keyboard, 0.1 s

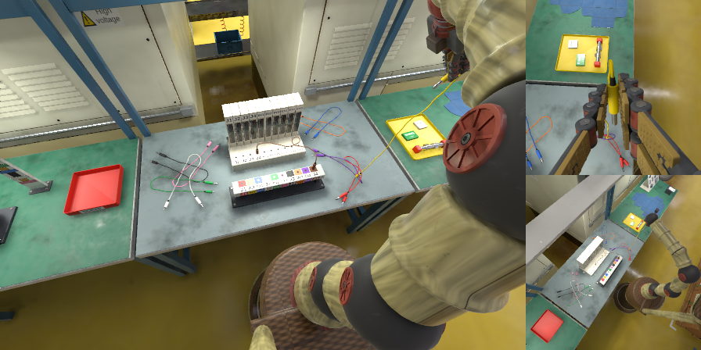R 493 333 523, 65 74 19, 32 -4 -95, 12. Base. Camera 930, 0 86 52, 100 0 0

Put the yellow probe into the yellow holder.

> w15 q1 x5
